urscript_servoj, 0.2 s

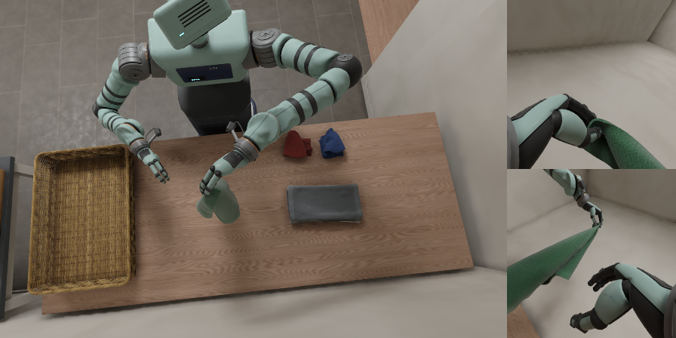R joints 15 47 -3 143 36 -42 40, 467 -168 261, 73 43 -53, 46 27 85, 52, tips 13 7 105, 18 72 105, 3 72 105. L joints 124 70 -83 104 40 -19 88, 566 20 534, 60 -60 -53, -37 38 -85, 0, tips 15 -35 103, 18 -48 105, 3 -47 104. Torso joints 213. Base. Camera 659 128 1186, -20 1 -98, 10 99 -1
servoj([0.2662, 0.8152, -0.0501, 2.4892, 0.6342, -0.7282, 0.7038]) # right
rq_move(90) # right
set_thumb([0.013, 0.007, 0.105]) # right
set_index([0.018, 0.072, 0.105]) # right
set_middle([0.003, 0.072, 0.105]) # right
servoj([2.1615, 1.2168, -1.4490, 1.8168, 0.7054, -0.3296, 1.5422]) # left
rq_move(255) # left
set_thumb([0.015, -0.035, 0.103]) # left
set_index([0.018, -0.048, 0.105]) # left
set_middle([0.003, -0.047, 0.104]) # left
set_torso([0.213])
set_base([0.000, 0.000, 0.0000])

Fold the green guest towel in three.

rq_move(89) # right
set_thumb([0.013, 0.006, 0.105]) # right
set_thumb([0.015, -0.049, 0.097]) # left
set_index([0.017, -0.037, 0.101]) # left
set_middle([0.004, -0.043, 0.102]) # left
set_base([0.000, 0.000, -0.0002])
